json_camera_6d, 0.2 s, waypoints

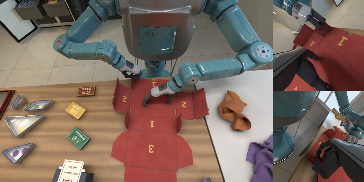R -20 -65 736, -3 50 86, 100 10 -3, 0, tips 18 36 106, 23 51 108, 6 44 73. L 104 58 686, 4 68 73, 100 -2 -4, 96, tips 16 9 122, 21 -98 126, 4 -106 126. Base. Camera 633, -7 -53 -84
{"right": {"position": [-0.020, -0.065, 0.736], "rotation": [0.096, -0.858, 0.504, 0.995, 0.096, -0.025], "gripper": 0.000, "thumb": [0.018, 0.036, 0.106], "index": [0.023, 0.051, 0.108], "middle": [0.006, 0.044, 0.073]}, "left": {"position": [0.104, 0.058, 0.686], "rotation": [0.016, -0.730, 0.684, 0.999, -0.018, -0.042], "gripper": 0.096, "thumb": [0.016, 0.009, 0.122], "index": [0.021, -0.098, 0.126], "middle": [0.004, -0.106, 0.126]}, "base": [0.000, 0.000, 0.000]}

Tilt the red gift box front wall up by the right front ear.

{"right": {"position": [-0.021, -0.053, 0.719], "rotation": [0.100, -0.882, 0.461, 0.995, 0.099, -0.027], "gripper": 0.000, "thumb": [0.020, 0.050, 0.097], "index": [0.022, 0.037, 0.098], "middle": [0.006, 0.044, 0.070]}, "left": {"position": [0.109, 0.065, 0.700], "rotation": [0.021, -0.736, 0.676, 0.996, -0.041, -0.075], "gripper": 0.082, "thumb": [0.020, 0.008, 0.123], "index": [0.023, -0.090, 0.127], "middle": [0.004, -0.107, 0.126]}, "base": [0.000, 0.000, 0.000]}
